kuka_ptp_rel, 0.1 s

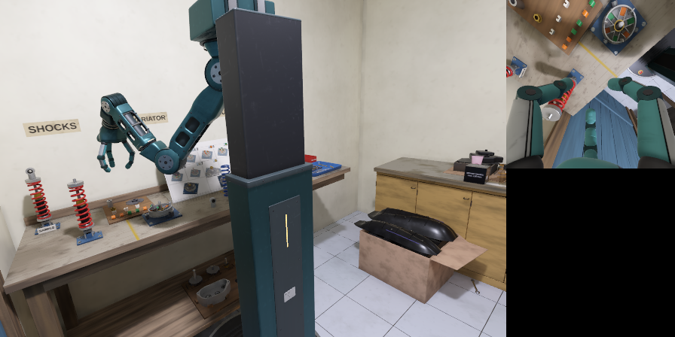R joints -48 34 114 -25 -108 -157, 423 315 1045, 7 6 -100, -98 -17 -8, 62, tips 0 -40 153, 34 20 152, -34 20 152. Torso joints 695. Base. Camera -648 431 1233, 79 -56 -25, -59 -80 -8

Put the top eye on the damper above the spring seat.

PTP_REL {A1 1.68, A2 -2.67, A3 3.63, A4 -0.64, A5 -0.96, A6 -0.32}
GRIP(62.2)
